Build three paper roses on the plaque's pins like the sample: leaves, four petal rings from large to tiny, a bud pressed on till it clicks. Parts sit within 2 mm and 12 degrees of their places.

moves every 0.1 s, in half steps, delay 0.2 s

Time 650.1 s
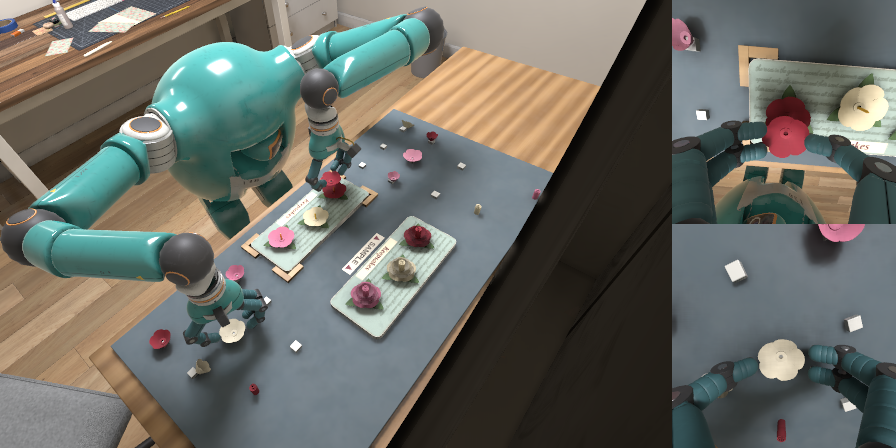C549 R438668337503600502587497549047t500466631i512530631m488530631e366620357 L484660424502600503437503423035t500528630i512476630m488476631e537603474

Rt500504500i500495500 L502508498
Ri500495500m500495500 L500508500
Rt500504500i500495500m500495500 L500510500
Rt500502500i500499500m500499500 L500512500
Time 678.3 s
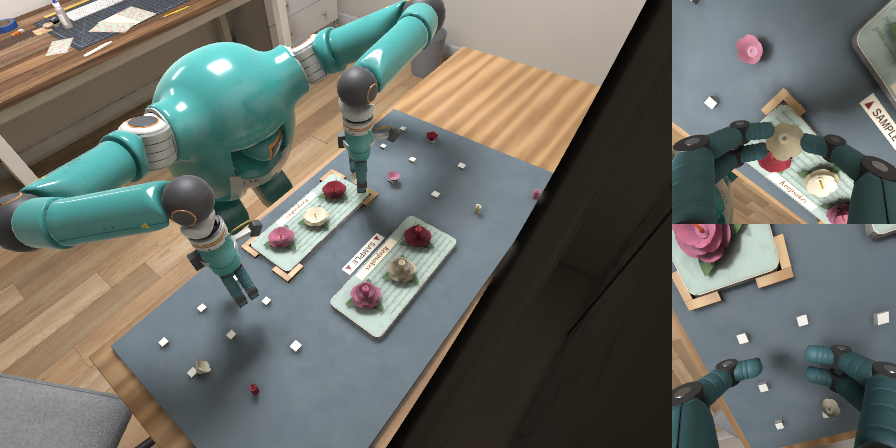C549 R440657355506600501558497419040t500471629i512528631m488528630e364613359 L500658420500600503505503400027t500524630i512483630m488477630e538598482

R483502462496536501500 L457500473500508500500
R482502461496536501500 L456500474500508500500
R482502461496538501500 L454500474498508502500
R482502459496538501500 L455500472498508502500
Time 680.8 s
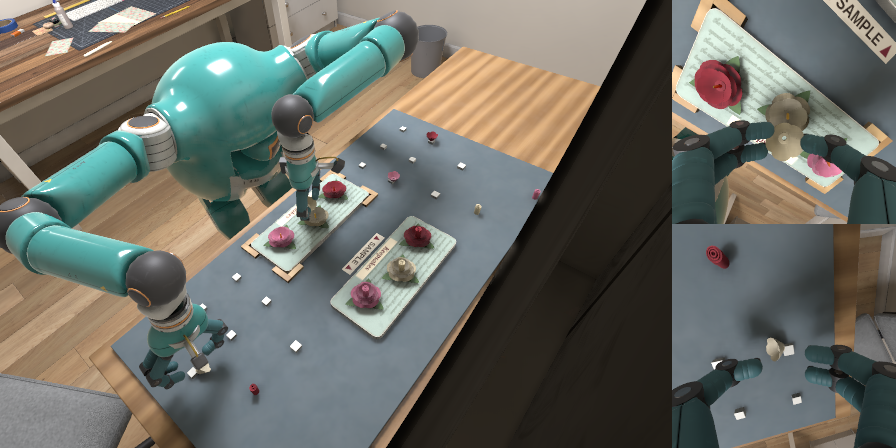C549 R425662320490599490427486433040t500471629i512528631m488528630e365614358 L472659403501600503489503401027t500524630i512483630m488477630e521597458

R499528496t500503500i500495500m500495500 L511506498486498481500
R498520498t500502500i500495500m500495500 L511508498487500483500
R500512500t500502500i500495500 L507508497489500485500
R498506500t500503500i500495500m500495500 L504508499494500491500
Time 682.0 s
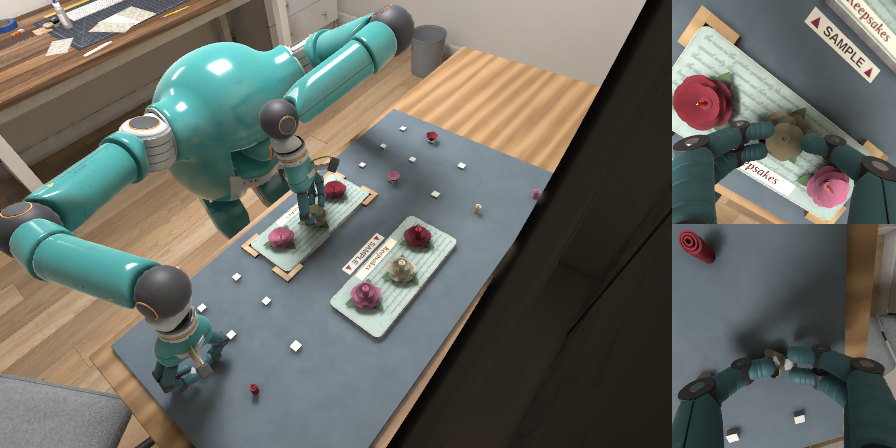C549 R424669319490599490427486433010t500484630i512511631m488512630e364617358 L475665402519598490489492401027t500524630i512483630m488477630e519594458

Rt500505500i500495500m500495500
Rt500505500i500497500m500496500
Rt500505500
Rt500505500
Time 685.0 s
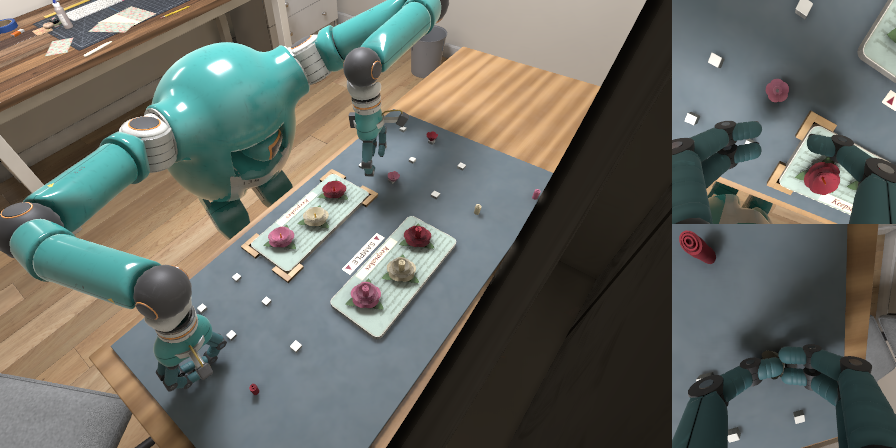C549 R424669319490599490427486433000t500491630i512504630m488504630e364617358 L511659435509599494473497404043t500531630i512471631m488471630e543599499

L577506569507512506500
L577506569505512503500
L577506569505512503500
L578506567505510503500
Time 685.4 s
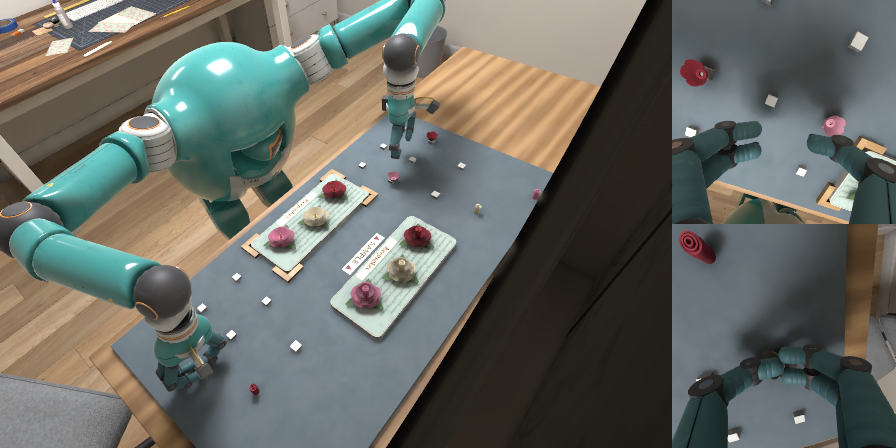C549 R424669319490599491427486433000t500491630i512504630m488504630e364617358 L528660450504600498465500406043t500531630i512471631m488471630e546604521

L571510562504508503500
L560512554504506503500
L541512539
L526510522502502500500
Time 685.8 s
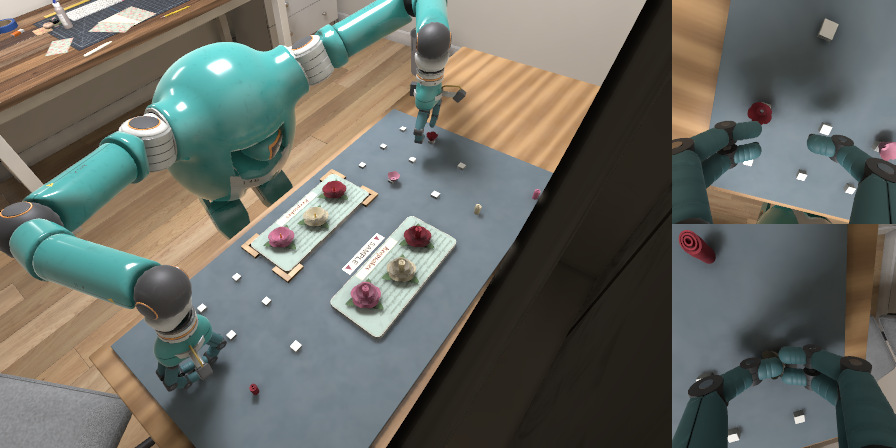C549 R424669319490599490427486433000t500491630i512504630m488504630e364617358 L543662464501600500458501409043t500531630i512471631m488471630e544610537

L512506509
hold
hold
hold
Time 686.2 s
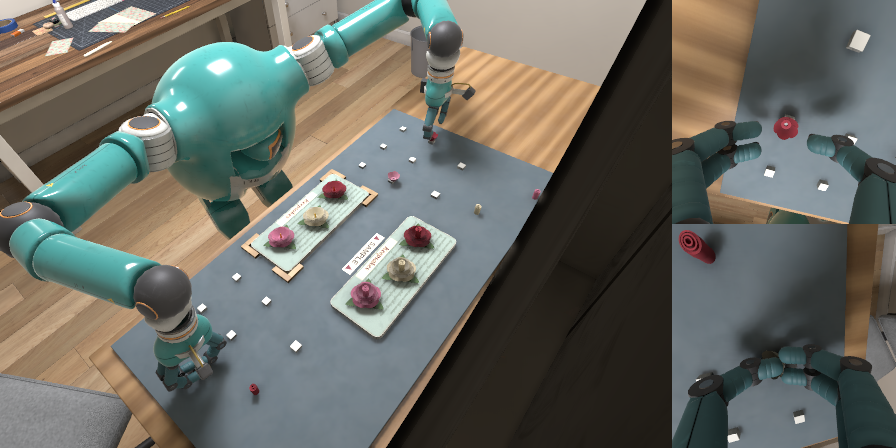C549 R424669319490599490427486433000t500491630i512504630m488504630e364617358 L548664468501600502457502410043t500531630i512471631m488471630e542612542

R500486500 L498512500500502500500t500494500i500505500m500504501
R500474500 L498522498
R502472498502494498500 L500526500500502500500i500505500m500505500
R505478497505486497500 L500524500t500497500i500505500m500505500
R505482495505476495500 L500518500t500498500i500505500m500505500
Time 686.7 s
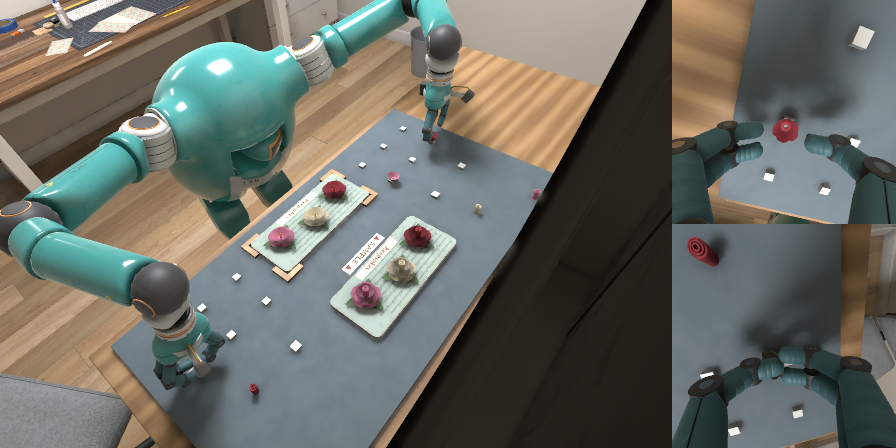C549 R424667319490599490427486433000t500491630i512504630m488504630e364616358 L548665468501600502456502410039t500528630i512473631m488472631e543612542

R508486491508470493500 Lt500498500i500505500m500505500
R510490490509466494500 L500502500t500497500i500505500m500505500
R513492486509466494500 Lt500497500i500505500m500505500
R515496485511466494500 Lt500496500i500505500m500505500
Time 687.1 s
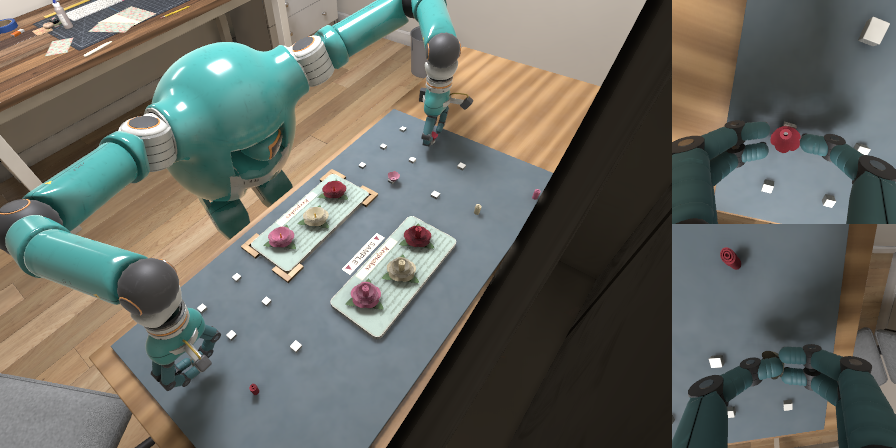C549 R426662318495600493439491421000t500491630i512504630m488504630e365615358 L548670468501600502456502410028t500524630i512480631m488478631e543613542

R518500483511466494500 Lt500496500i500505500m500505500
R520502484511466496500e534500495 Lt500501500i500505500m500505500
R517504485511466496500 Lt500500499i500501499m500501499
R515506487511466496500
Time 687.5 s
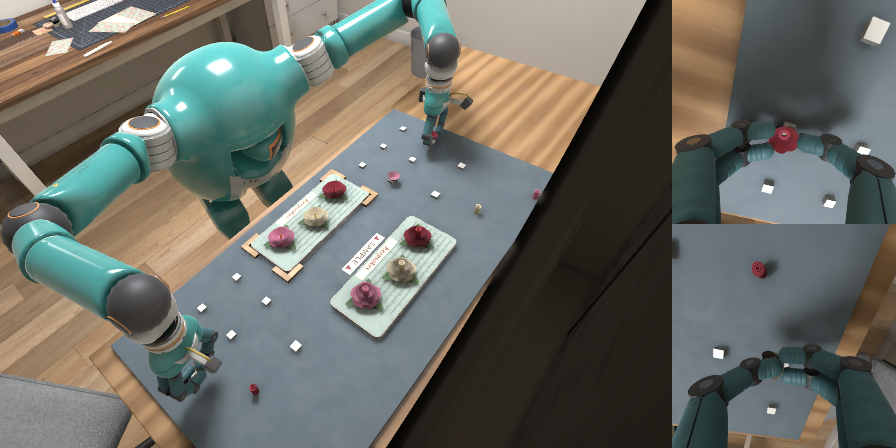C549 R429661315500600500458499409000t500491630i512504630m488504630e369616357 L548670468501600502456502410021t500521630i512484631m488483631e543613542

R513510488511466498500 Lm500499499
R510512490510466500500 Lt500497499i500501500m500501500
R508516493510468500500
R503518495512468501500 Li500502500
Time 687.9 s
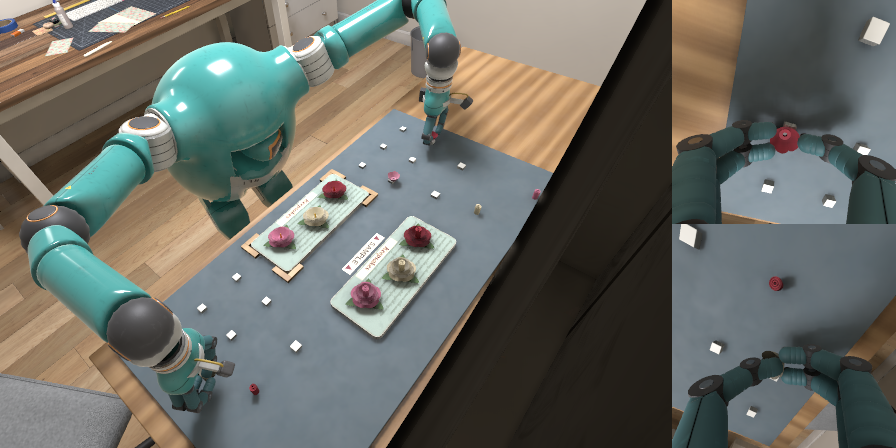C549 R432662312501600509486509401000t500491630i512504630m488504630e377618356 L548670468501600502456502410020t500522630i512485630m488484630e543613542

R501518496512466501500
R502516498512466501500
R502512500510468502500
R500510500508474502500
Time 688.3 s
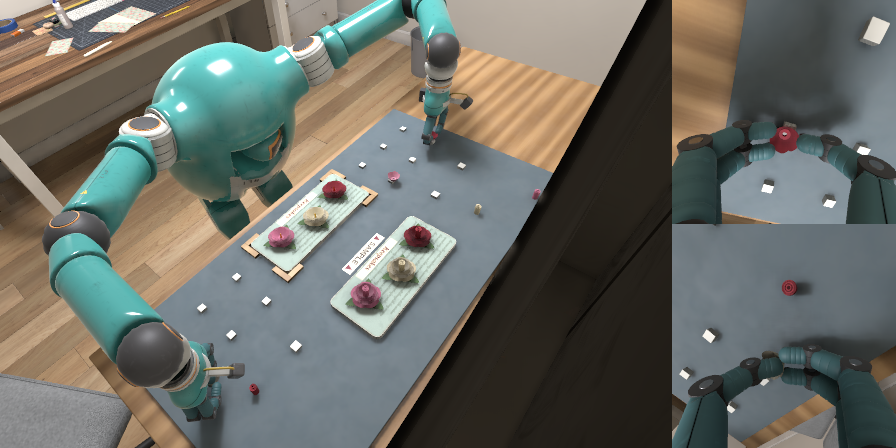C549 R433666311499599516507516402000t500491630i512504630m488504630e385620355 L548670468501600502456502410019t500521629i512485631m488484631e543613542

R500508500505480503500
R500510500504488503500
R500512500
R500510500
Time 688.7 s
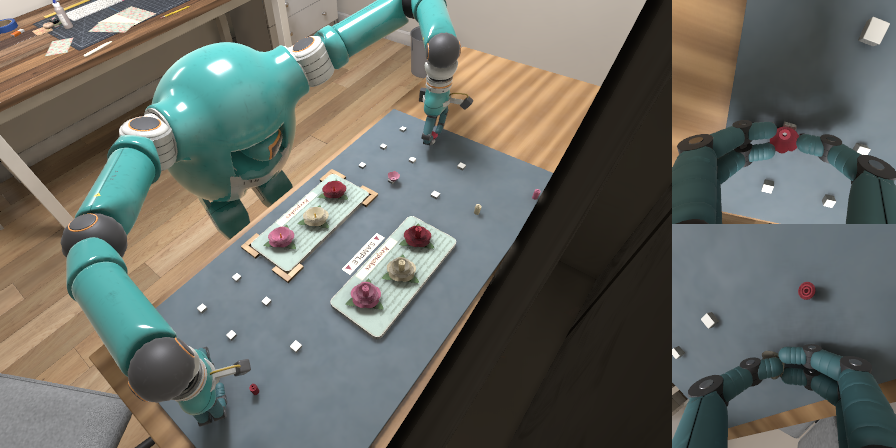C549 R434668311493597522529523407000t500491630i512504630m488504630e391622355 L548670468501600502456502410019t500521629i512485631m488484631e543613542

hold
hold
R500500498i500499500 L498488498
Rt500501500i500499500m500499500 L491476494
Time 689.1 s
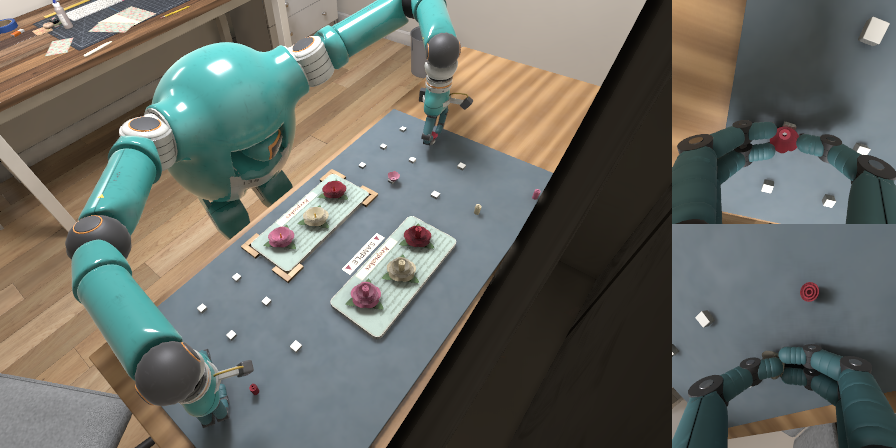C549 R434670311492597523531524408000t500491630i512504630m488504630e391623355 L548670468501600502456502410019t500521629i512485631m488484631e543613542

R501500496t500499500i500501500m500501500 L472468480500502500500
Rt500498500i500502500m500503500 L448466465500504500500e507478465
R500498498t500496500i500504500m500504500 L429474450500506500500
Rt500495500i500505500m500505500 L416484443500508500500
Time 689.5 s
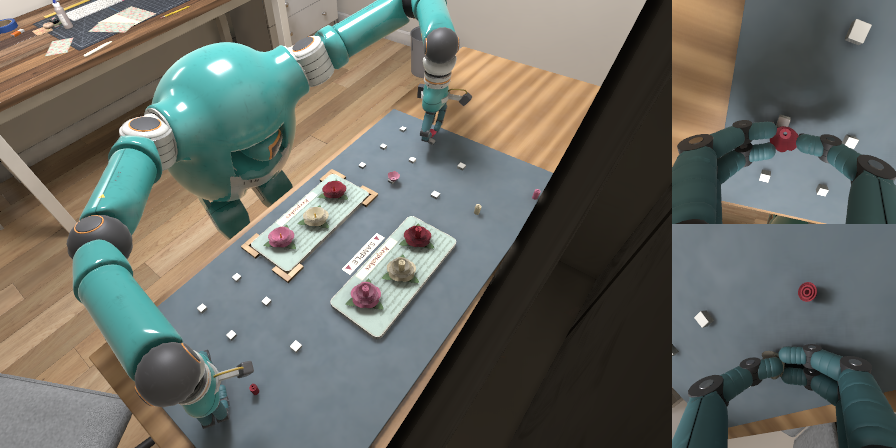C549 R434670311492597523531524408000t500491630i512504631m488504631e392623355 L545666466501600502455502411019t500520629i512485631m488485631e543612540

R500494500t500495500i500509500m500508500 L412490441500508500500
R500490500t500497500 L411490438500510502500
R500484500 L413490439500512502500
R500480500 L413490439500512502500e493466407
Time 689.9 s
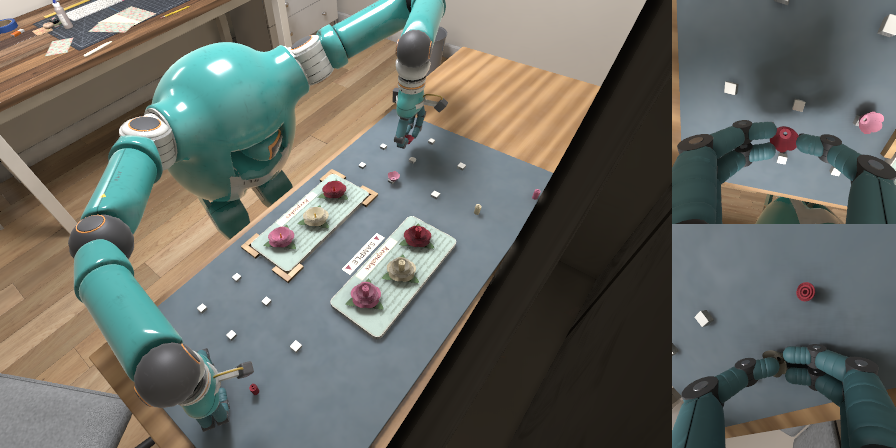C549 R434670310492597523531524408004t500487630i512508631m488508630e393623355 L531662457501600502451502413019t500520629i512485631m488485631e546607527

R500474500 L413490439500510500500
R500468500 L412492441500510500500
R500470500 L412494441500510502500
R500476500 L414494441500510502500
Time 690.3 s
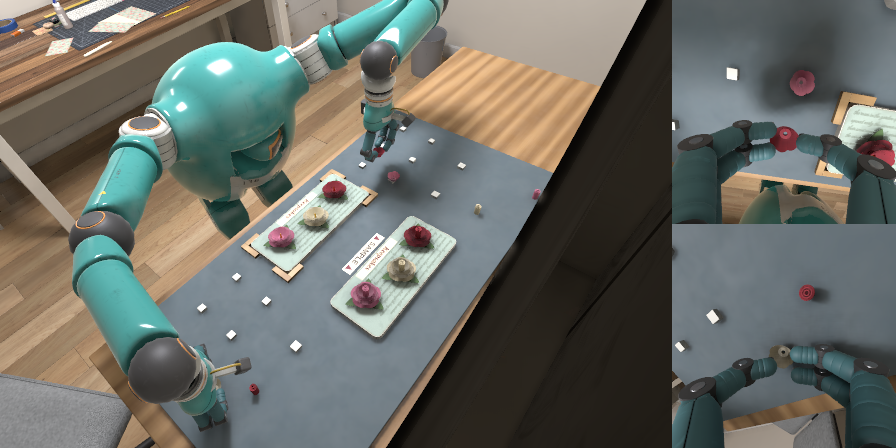C549 R434665310492597523531524408012t500485630i512514631m488514630e394621355 L509659442502600502444502418019t500520629i512485631m488485631e545600506

R500486500 L418498444500508502500e463478413
L429502450500506500500
L450506465
L470506479498502502500
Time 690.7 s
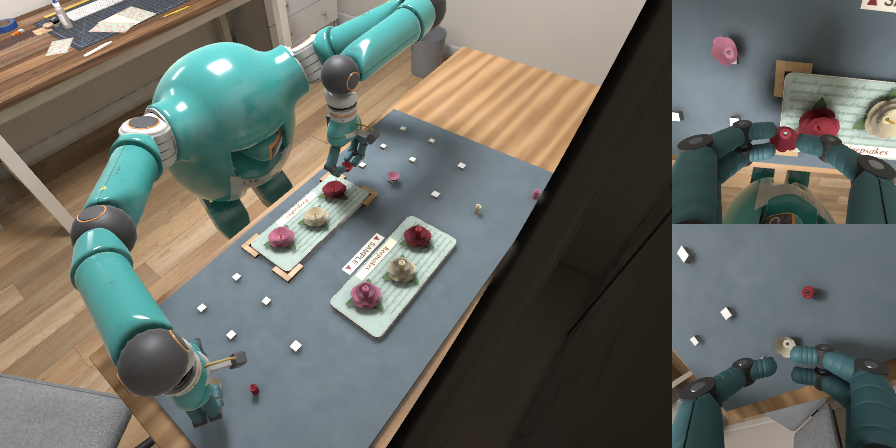C549 R434660310492597523531524408013t500484630i512514631m488514630e395619356 L493658430501600502438502421019t500520629i512485631m488485631e538596485

L488504491
hold
hold
R500502500496504499500t500496500i500504500m500504500 L502502498500500498500
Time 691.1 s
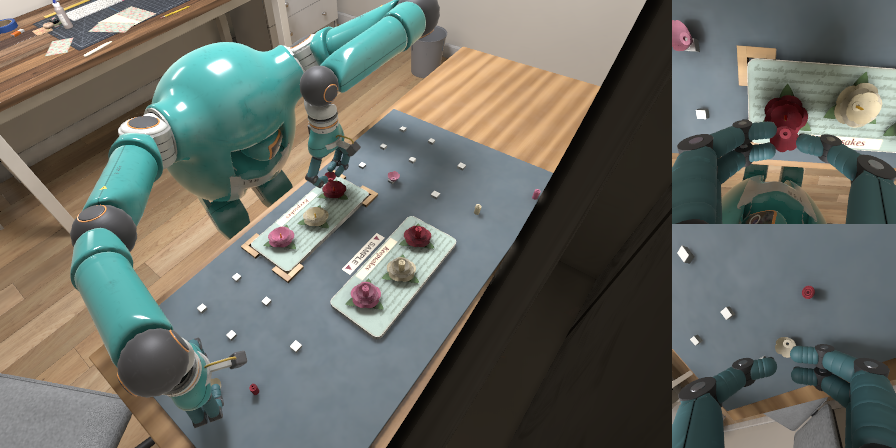C549 R434660310492597523531524408013t500484630i512514631m488514630e395619356 L483659424501600501436502423019t500520629i512485631m488485631e534595477

R500502500492508498500t500488500i500512500m500512500 L505502497502500498500
R498502502488512498500t500485501i500515500m500514500 L505504497504500499500
R498502502489512496500e458490497 L505506495507502497500
R500502502489512496500 L505508495
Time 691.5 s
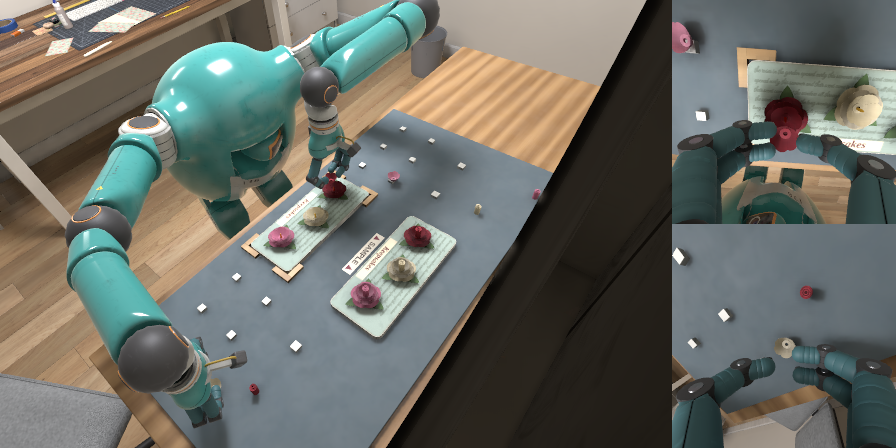C549 R434660310493598520529521407020t500481630i512518631m488518630e392619356 L484659423502600502436503423019t500520629i512485631m488485631e534595476

R500502502488512498500t500498500i500502500m500503500 L505508497502500498500
R500504502488512498500 L504508499502500498500
R500504502488512498500t500500499 L502508498
R498502502486512497500 L500510500
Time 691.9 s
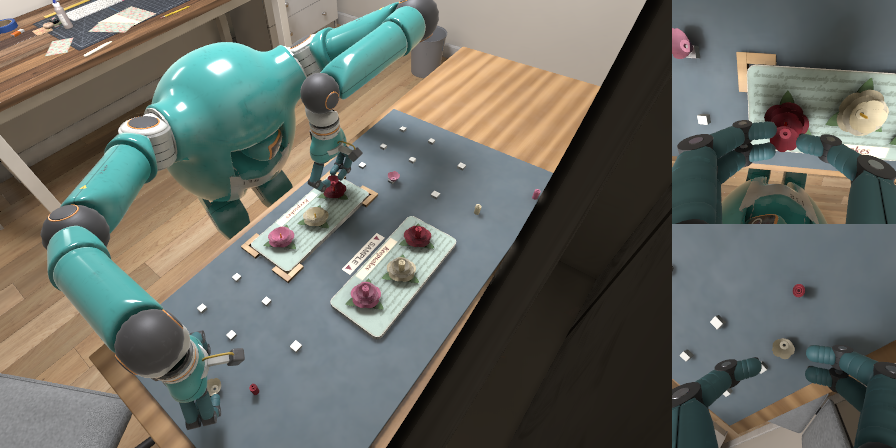C549 R434661311496599513521513403042t500469631i512529631m488528631e384617355 L484661423503600505436506424019t500520629i512485631m488485631e533596475

R498502502486510497500 L500510500
R500502502488510498500 L500512500
R500502502493510496500 L500512500
L500508500
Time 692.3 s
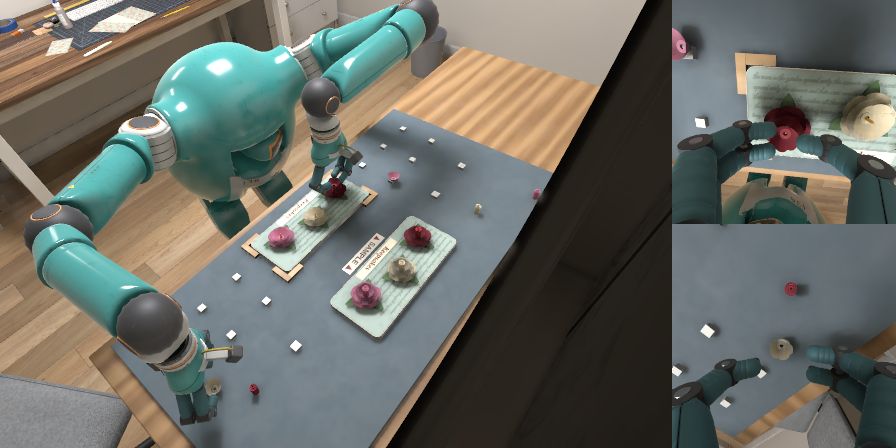C549 R433661311499600502512502401043t500469630i512529631m488529631e377617356 L485663422504600506436507424019t500520629i512485631m488485631e533597474

R498500500498502500500
hold
L500500500
R500502500t500505500i500496500m500496500 Lt500499500i500502499
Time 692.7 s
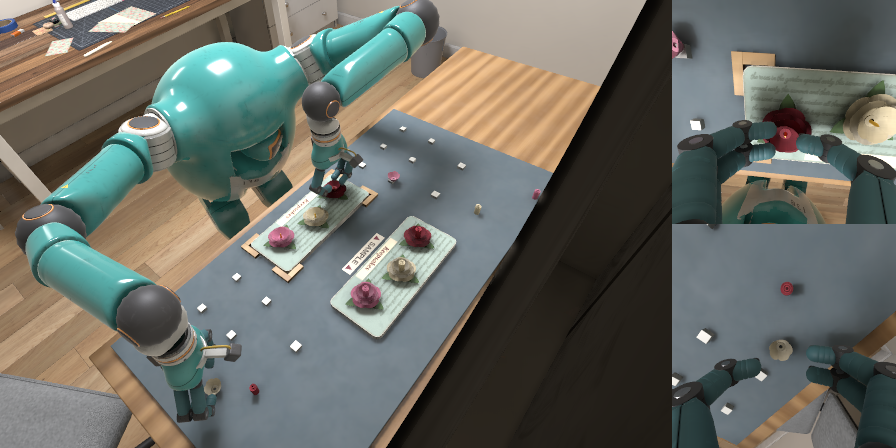C549 R433662311501600499507499400043t500469630i512529631m488529631e375617356 L485665422503600506436507424019t500520629i512485631m488485631e534597473

R500516500t500506500i500495500m500495500 Li500501500
R500530500i500495500m500495500 L500502500t500501500i500499500m500499500
R500534500t500503500i500495500m500495500 Lt500502500i500497500m500497500
R500532500t500502500i500495500m500495500 L500498500t500504500i500496500m500496500
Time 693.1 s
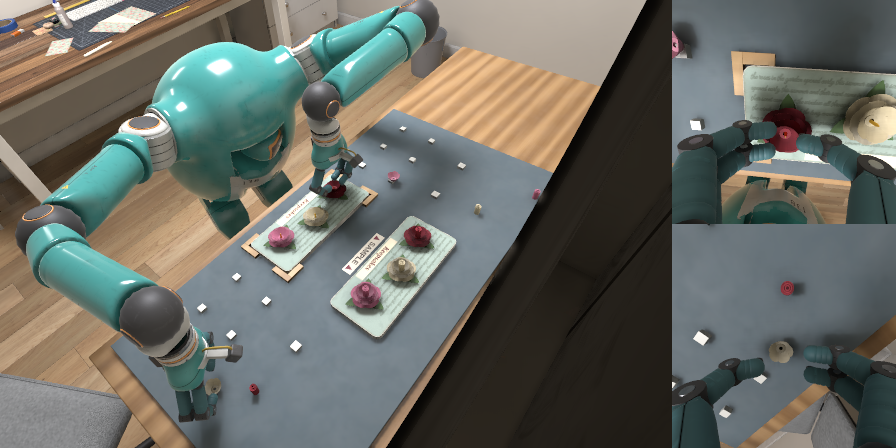C549 R433664311500600498507498400035t500474630i512526631m488526631e374617356 L485665422504600506436507424019t500520630i512485631m488485631e533597473

R500522502t500502500i500495500m500495500 L500488500t500506500i500493500m500493500
R498512500t500503500i500495500m500495500 L504478501t500510500i500488500m500488500
Rt500503500i500495500m500495500 L519470506500498500500t500507500
R500500500t500504500i500495500m500495500 L540468513498494502500t500504500
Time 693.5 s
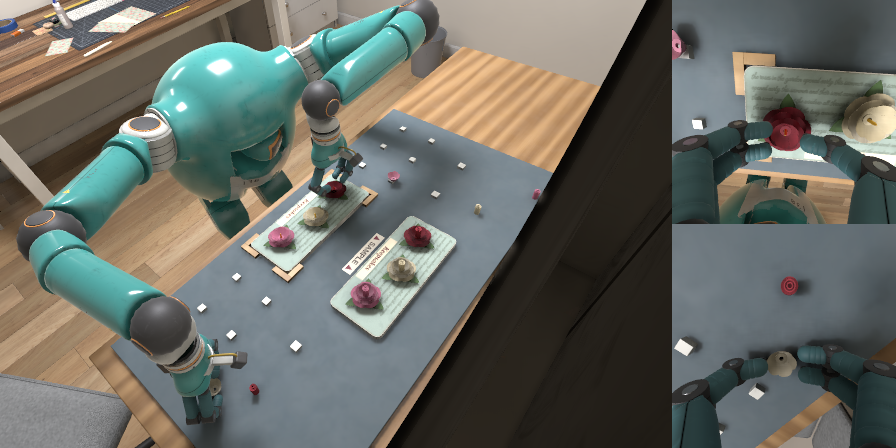C549 R433670311500600498507498400027t500476630i512520631m488520630e373619355 L485663422504600506436507424028t500525630i512480631m488480631e533597473

Rt500504500i500495500m500495500 L565480520498488502500i500497499
Rt500499500i500495500m500495500 L584494526498484502500e532506570
Ri500500499m500495500 L594508528496480501500
Rt500501499i500499499m500499499 L592516528496478501500
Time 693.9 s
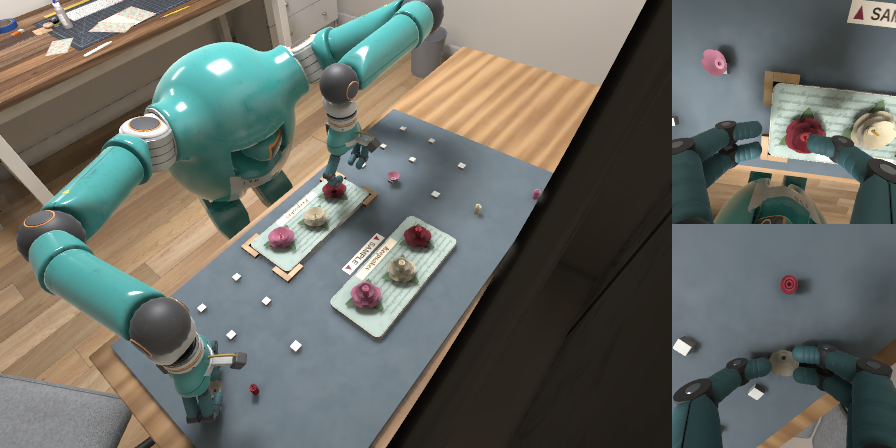C549 R433670311500600498507498400019t500479630i512516631m488516631e373620355 L495658426502600505441505420043t500531630i512471631m488471631e537597481

L585522524498480500500
Rt500505499i500498500m500500499 L574522520498484500500
L550518515498490500500
L529512510498494500500
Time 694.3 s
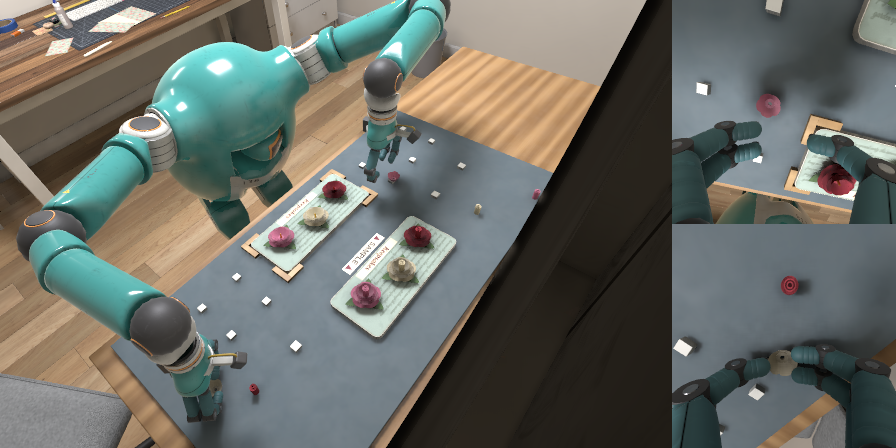C549 R433670311500600498507498400019t500478630i512515630m488515631e373620355 L515661431501600502453503412043t500531630i512471630m488471631e544601497

L514506503
hold
hold
hold
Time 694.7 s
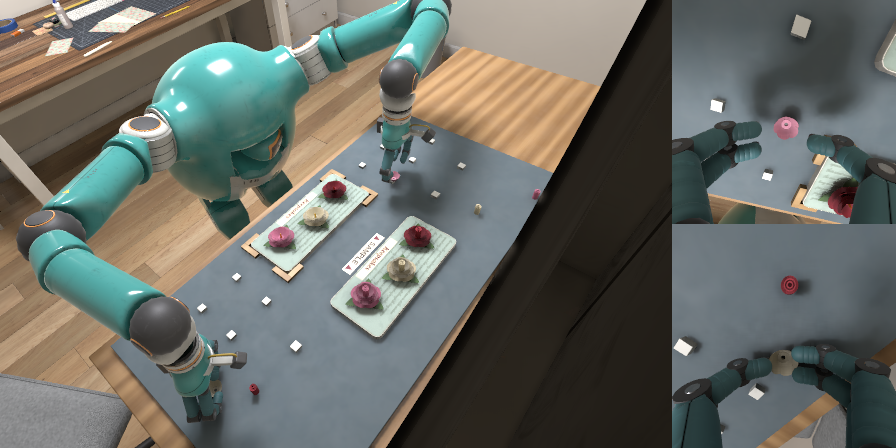C549 R433670311500600498507498400018t500480630i512515631m488515631e373620355 L520664433501600501457501410043t500531630i512471630m488471631e546603502

R502488502 L498510500t500493500i500505500m500505500
R504476509500498500500 L498522500
R515466534500492500500 L500526500500502500500m500505500
R528464561500486500500 L500524500t500497500i500505500m500505500e501504496
R538470584500478500500e495480505 L500518500i500505500m500505500e498498498
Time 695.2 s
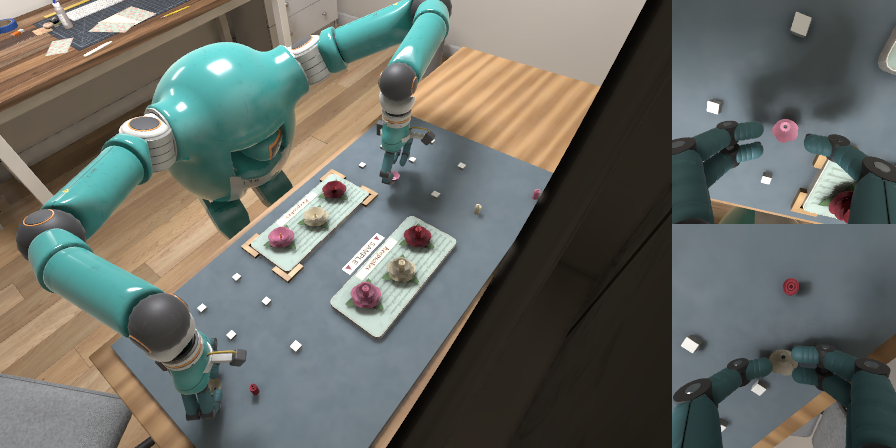C549 R434667312500600498507498400018t500480630i512515631m488515631e373619356 L520666433501600501457502410035t500526630i512474630m488474631e546604502

R541480595500472500500e499484504 Lt500504500i500505500m500505500
R543488597502466500500e508490502 L500502500t500504500i500505500m500505500
R543488595502464500500e514490501 Li500505500m500505500
R540488590502462500500 Li500505500m500505500
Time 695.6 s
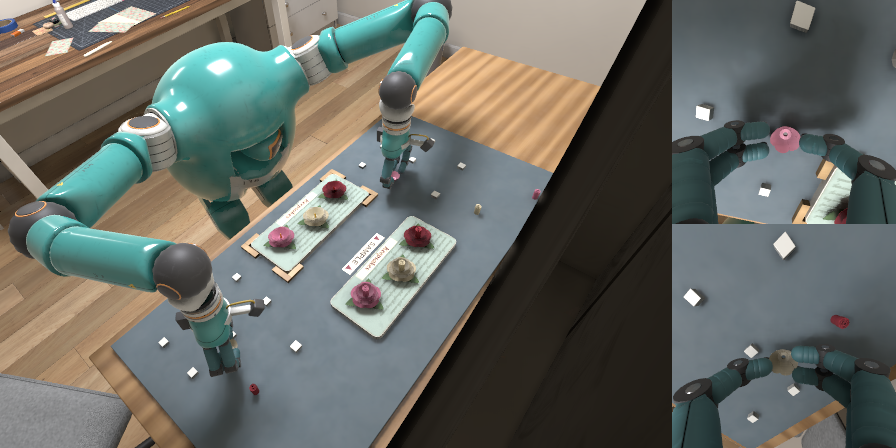C549 R440662326500600498520498402018t500480630i512515631m488515631e372615357 L520670433501600501456502410028t500523630i512479630m488478631e546605501

R539488586502462500500 Li500505500m500505500
R538490584502462498500 Li500505500m500505500
R536490581502464498500 Li500505500m500505500
R536490581500464500500 Li500505500m500505500
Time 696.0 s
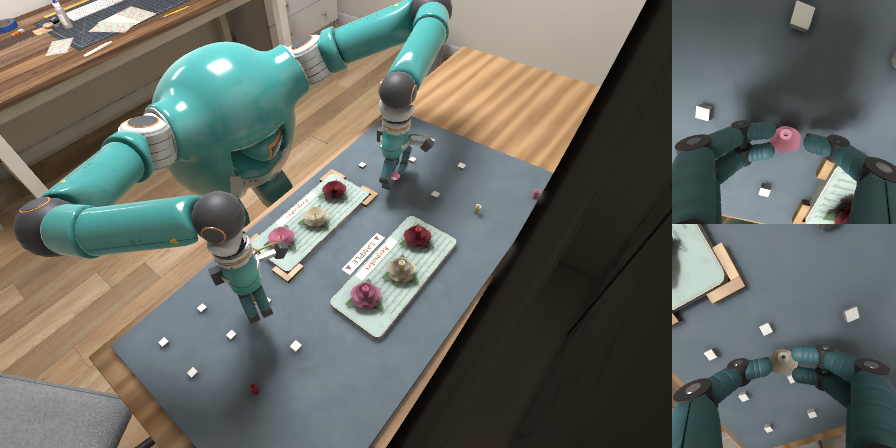C549 R450659348500600498549498413018t500480630i512515631m488515631e377613357 L520670433501600501456502410026t500527630i512485630m488485631e546605501

R538490584500462500500e542484505 Li500505500m500505500
R539492586502462500500 Li500505500m500505500
R539494588502462500500 Li500505500m500501500
R542498593502464500500 Lt500506502i500500499m500501499
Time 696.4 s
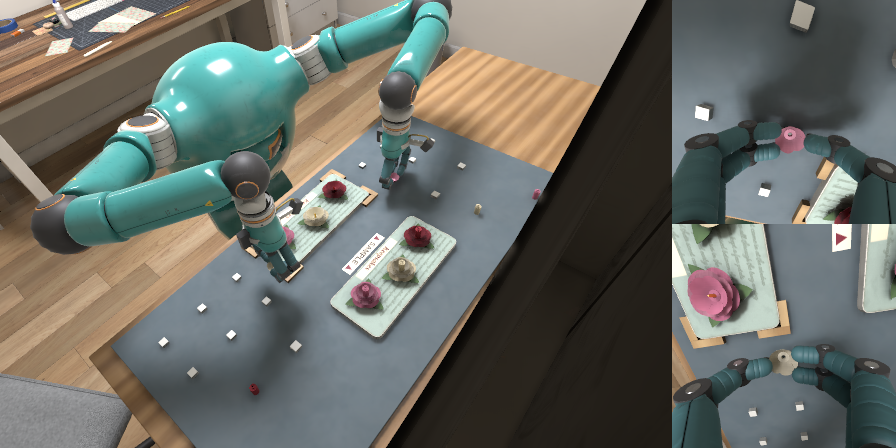C549 R458657366501600498571498430018t500480630i512515631m488515631e384612357 L520670433501600501456502410021t500528630i512490631m488490631e546605501

R543500597502466498500 Lt500505502i500500499m500501499
R542502593500470498500
R536504583500476500500 Lt500501500
R527506559500484500500e544492515
